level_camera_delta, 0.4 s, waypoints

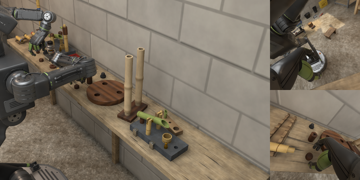R -330 922 1543, -7 99 15, 91 0 41, 51, tips 15 14 125, 24 79 125, 6 80 125, -10 40 66, -21 39 60. L -556 749 1597, 0 99 16, 69 -12 72, 51, tips 15 -14 124, 23 -79 126, 6 -79 126, -9 -40 66, -21 -39 59. Base. Camera 971, 2 53 85, 100 -4 0

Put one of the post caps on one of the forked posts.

R498524505500500500487t500507500i500493500m500493500r500500500l500500499 L500500500500500500501t500500500i500499500m500500500r500500500l500500499 B500500500
